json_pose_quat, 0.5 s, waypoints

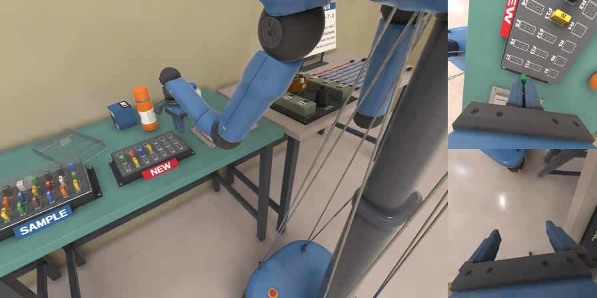R 211 -555 47, 0 0 -100, 97 24 0, 94. L 576 276 112, 5 0 -100, 98 18 5, 8. Base. Camera -234 568 614, 68 -42 -60, -56 -82 -6
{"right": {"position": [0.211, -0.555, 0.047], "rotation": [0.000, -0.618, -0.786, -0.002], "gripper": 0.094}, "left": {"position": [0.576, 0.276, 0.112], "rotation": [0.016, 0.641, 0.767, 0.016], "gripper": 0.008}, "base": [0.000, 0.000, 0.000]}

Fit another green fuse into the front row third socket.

{"left": {"position": [0.560, 0.399, 0.112], "rotation": [0.003, 0.201, 0.980, 0.003], "gripper": 0.000}}
